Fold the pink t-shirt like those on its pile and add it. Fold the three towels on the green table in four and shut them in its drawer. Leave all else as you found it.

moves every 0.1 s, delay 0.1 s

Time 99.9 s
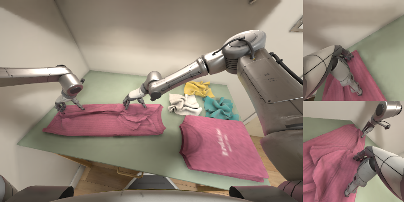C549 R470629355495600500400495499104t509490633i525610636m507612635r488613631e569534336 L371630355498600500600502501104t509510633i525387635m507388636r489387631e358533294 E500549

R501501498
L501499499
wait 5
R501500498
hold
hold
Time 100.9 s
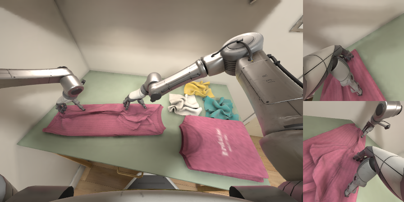C549 R470630355495600500400495499104t509490633i525610636m507612635r488613631e569535336 L371630355498600500600502501104t509510633i525387635m507387636r489387631e358534294 E500549

R501499498
hold
R501499499 L501499500
R501499502 L501499503
R500499505 L501499506
R500500508 L501499509
R501500510 L501499511
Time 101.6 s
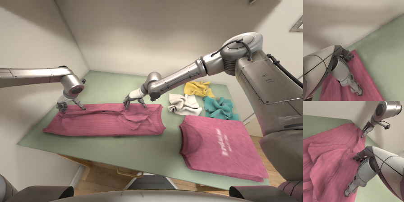C549 R470630358495600500400495499104t509490633i525610636m507612635r488613631e569535336 L371631357498600500600502501104t509510633i525387635m507387636r489387631e359534295 E500549

R501499511 L501498512
R501499512e496507501 L501498513
R501499512 L501498513
R500498512 L501499513
R500499512 L501499512
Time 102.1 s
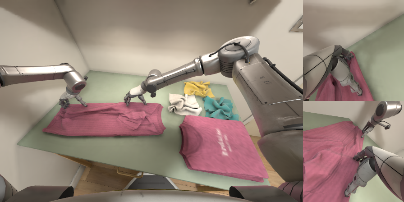C549 R470630364495600500400495499104t509490633i525610636m507612635r488613631e568537336 L371631363498600500600502501104t509510633i525387635m507387636r489387631e361535298 E500549

R501499511 L501498512
R501499510 L501498510
R501500508 L500498508
R501499506 L500499506
R501499503 L501499503e505500506
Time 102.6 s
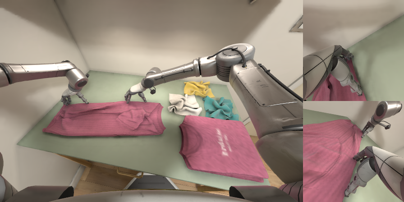C549 R470631370495600500400495499104t509490633i525610636m507612635r488613631e568542336 L371631370498600500600502501104t509510633i525387635m507387636r489387631e364537302 E500549

hold
hold
R501499499
hold
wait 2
R501499503t500503501i500499500m500497500r500496500 L501497500
